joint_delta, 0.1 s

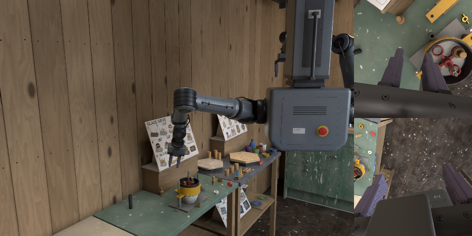R joints 157 -1 -141 69 80 104 -63, 392 5 693, 0 0 -100, 0 -100 0, 94. L joints 66 131 -93 125 -51 -9 -90, 164 629 218, 20 20 -96, 15 -97 -17, 32. Torso joints 756. Base. Camera -1389 366 774, 97 15 -18, 15 -99 -2

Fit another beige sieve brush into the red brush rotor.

R500500500500499500500500 L524496453485555459551500 B500500500
